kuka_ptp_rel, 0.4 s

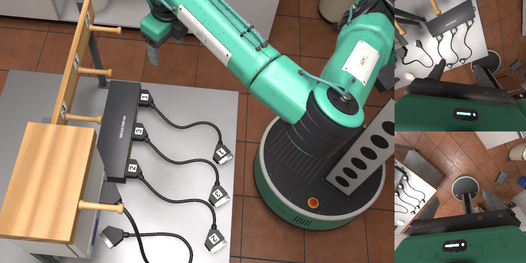R joints 129 13 -94 85 -52 98 -107, 501 24 548, 0 0 -100, 0 -100 0, 110. L joints 29 115 -19 106 113 -94 10, 386 594 432, 3 1 -100, 5 -100 -1, 72. Torso joints 748. Camera -38 1026 1209, 27 -37 -89, -76 -65 4

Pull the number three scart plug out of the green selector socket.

R: PTP_REL {A1 -0.04, A2 0.06, A3 -0.02, A4 0.02, A5 -0.02, A6 -0.01, A7 -0.06}
L: PTP_REL {A1 6.63, A2 1.09, A3 -19.27, A4 8.94, A5 -10.56, A6 20.63, A7 13.40}
